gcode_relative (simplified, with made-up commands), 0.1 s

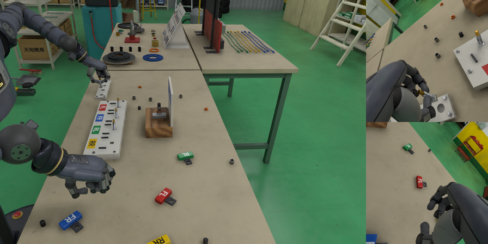R 401 -419 126, 6 1 -100, 96 26 6, 14, tips 17 27 107, 18 67 108, 6 44 74, -10 40 67, -21 39 60. L 409 338 76, 7 0 -100, -100 1 -7, 0, tips 17 -35 106, 19 -55 108, 7 -44 66, -10 -41 59, -21 -40 53. Base. Camera 475 -925 621, 22 82 -52, 97 -24 3

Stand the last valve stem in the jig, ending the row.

T1 G91 G1 X0.0 Y0.0 Z0.0 A0.0 B0.0 C0.0 S13.6
T2 G91 G1 X7.9 Y-19.6 Z7.1
T2 M100 (middle) 0.0 0.0 -1.4
T2 M100 (little) -0.5 -1.0 -0.2
